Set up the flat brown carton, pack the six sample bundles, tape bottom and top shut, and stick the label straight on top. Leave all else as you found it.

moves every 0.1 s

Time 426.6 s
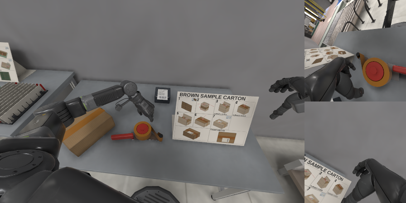C546 R609573328510587549518450585086t529471616i521572626m504572625r487573622l473575610e633570217 L490643358501597526414487550036t515488625i515417625m506456575r490460566l479461559e409588317 E522546

L510502512510470487500t500489500i500513500
L510502512508471485500t500491500i500511500
L510502512507472484500t500498500i500504500m500500499
L510502513507472483500t501485497i501515497m500500497r500500498l500500498
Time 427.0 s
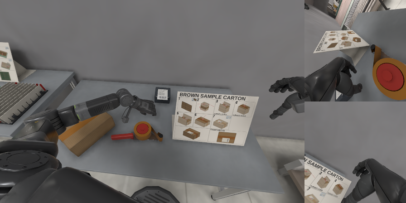C546 R609573328510587549518450585086t529471616i521572626m504572625r487573622l473575610e633570217 L495644364507592538400504509022t515479625i515428625m506456574r490460566l479461559e403591310 E522546

L510502513507473481500t500499500i500502500m499500500r499500500l501500500
L512502513507474480500t500492498i500508498m499500500r500500499
L512502512506475479500t499505501i499495501m500500502r500500501l500500501
L512502513506476478500
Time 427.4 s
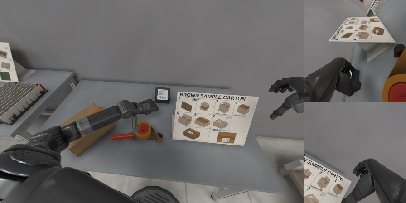C546 R609573328510587549518450585086t529471616i521572626m504572625r487573622l473575610e633570217 L499645369515586549407529477011t515472623i516435624m506457574r490460566l479461559e404604300 E522546

L511503514506476477500
L511504516506477475500i500498501
L511505516507479475500
L512506517507480475500
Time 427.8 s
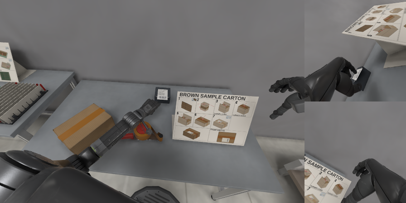C546 R609573328510587549518450585086t529471616i521572626m504572625r487573622l473575610e633570217 L505646378527572564439564453018t515476624i515430626m506456575r490460566l478461559e423625280 E522546

L513507519508482473500
L517507523508485474500
L522508530507489478500
L520506527505494485500
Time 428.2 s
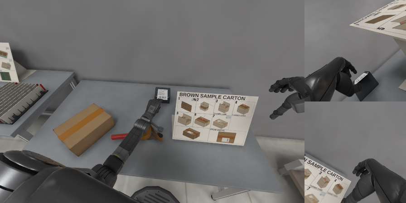C546 R609573328510587549518450585086t529471616i521572626m504572625r487573622l473575610e632570217 L513648390536554576474584453018t515477624i515430626m506456575r490460566l478461559e450631274 E522546

L510503514503497493500
L501500503
hold
hold
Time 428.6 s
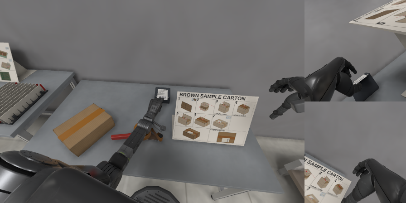C546 R608573328510587549518450585086t529471616i521572626m504572625r487573622l473575610e632570217 L515649391537551578478586454018t515477624i515430626m506456575r490460566l478461559e455631276 E522546

hold
L501505513497500501500t500497500i499503500
L502510525495500502500t501495500i500506500
L501510530494500502500t500495500
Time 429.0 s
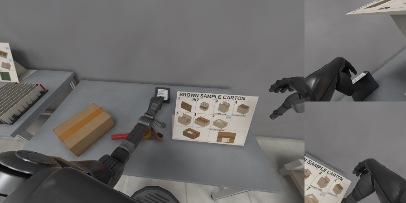C546 R609573328510587549518450585086t529471616i521572626m504572625r487573622l473575610e632570217 L515652398536555575476583450013t515473624i515434626m506456575r490460566l478461559e456629282 E522546

L501509527495500502500t500499500i500502500
L500505523t500497499i500503499m500500498r500499499l501500499
L500502518499500501500t500499500i500501500m500500499r500499500l501500500
L500500510t500498499i500504499r500500499
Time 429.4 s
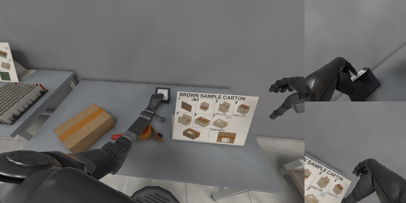C546 R609573328510587549518450585086t529471616i521572626m504572625r487573622l473575610e632570217 L516654407535559573475581447009t515471624i515436625m506456573r490460566l479461559e458624293 E522546

Lt500499500m500500499r500500499l500500499
Lm500500498r500500498l500499498
Lm500500497r500500498
Lt500500501i500499501m500500502r500500501l500500502
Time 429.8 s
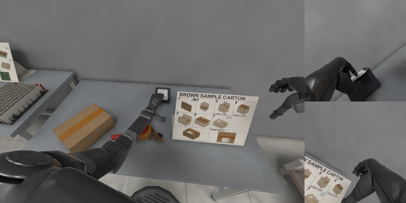C546 R609573328510587549518450585086t529471616i521572626m504572625r487573622l473575610e632570217 L516654407535559573475581447007t515470624i516439625m506456571r490460564l479460557e459623294 E522546

Lt500497501i500502501l500501502
Lt500496501
Lt500494500i501505500
Lt500494500i501506500
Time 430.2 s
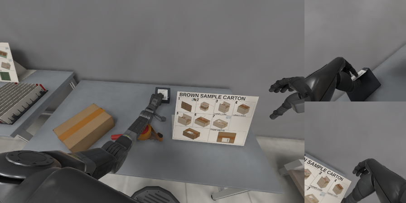C546 R609573328510587549518450585086t529471616i521572626m504572625r487573622l473575610e632570217 L516654407535559573475581447003t515466625i516441626m506456574r490460566l479461559e459623294 E522546

Lt500494500i501506500
Lt500495500i501506500
Lt500493499i500501499
Lt500495498i500506498m500500499
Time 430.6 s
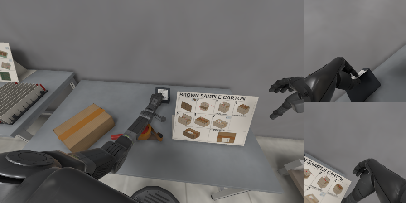C546 R609573328510587549518450585086t529471616i521572626m504572625r487573622l473575610e632570217 L516654407535559573475581447000t515463625i516444627m506456574r490460566l479461559e459623294 E522546

Lm500500498r500500499l500500499
Li501505498m500500497r500500498l500499498
Li501503499m500500497
Lr500499498l500499498
Li500502499
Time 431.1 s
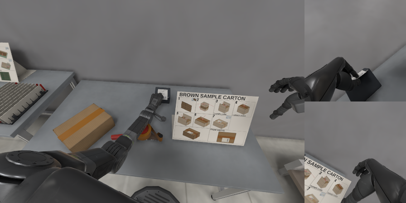C546 R609573328510587549518450585086t529471616i521572626m504572625r487573622l473575610e632570217 L516653407535558573475581447000t515464625i517447626m506456571r490460564l478460558e459623294 E522546

hold
L498501498
L498500493
L497499488
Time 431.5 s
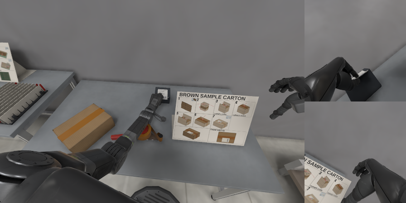C546 R608573328510587549518450585086t529471616i521572626m504572625r487573622l473575610e632570216 L516653406535558573475581447000t514462624i516446626m506456571r490459563l478460557e458624292 E522546

L497498483
L497495479
L497492479
L497489478
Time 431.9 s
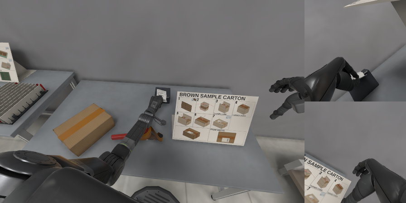C546 R609573328510587549518450585086t529471616i521572626m504572625r487573622l473575610e633570217 L515651398534559573475581447000t515462624i517450625m506456571r490459563l478460557e457628285 E522546

L497487476
L497484474
L496482473
L496479474
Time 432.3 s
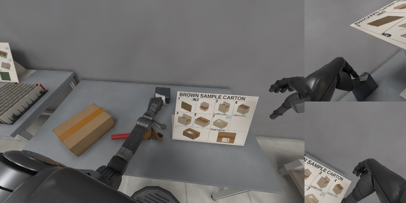C546 R609573328510587549518450585086t529471616i521572626m504572625r487573622l473575610e632570217 L514645388534559573475581447000t515462624i517450625m506456571r490459563l478460557e455631272 E522546

L497473480
L498466487
L499462492t502496499
L499465494
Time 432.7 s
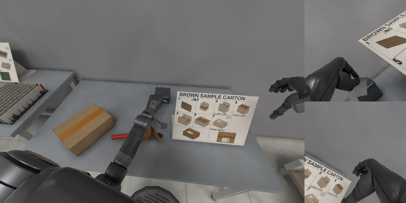C546 R608573328510587549518450585086t529471616i521572626m504572625r487573622l473575610e632570217 L514630382534559573475581447000t515462624i517450625m506456571r490459563l478460557e455633266 E522546

L499477497
hold
hold
hold
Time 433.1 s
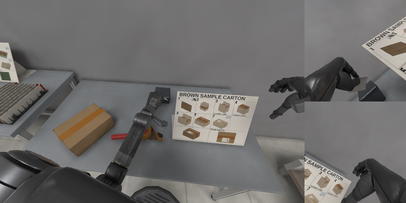C546 R608573328510587549518450585086t529471616i521572626m504572625r487573622l473575610e632570217 L514627381534559573475581447000t515462624i517450625m506456571r490459563l478460557e456633265 E522546

hold
hold
hold
hold
